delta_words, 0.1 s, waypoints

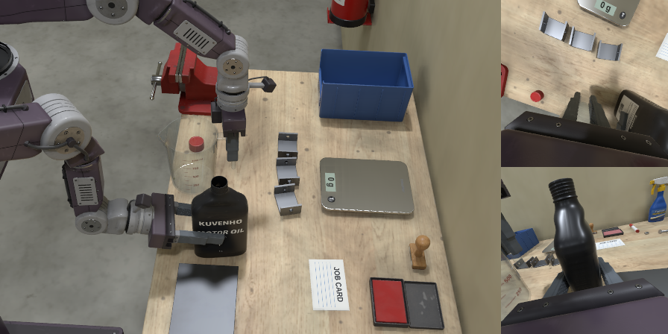R -44 1064 819, 95 28 11, 11 0 -99, 57. L -15 1005 987, 0 100 -1, 11 -1 -99, 22. Camera 1145, 2 73 68, 100 -3 0

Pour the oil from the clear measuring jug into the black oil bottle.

R right 0 tipaway 0 close 9 L left 6 down 45 away 4 cw 1 close 21
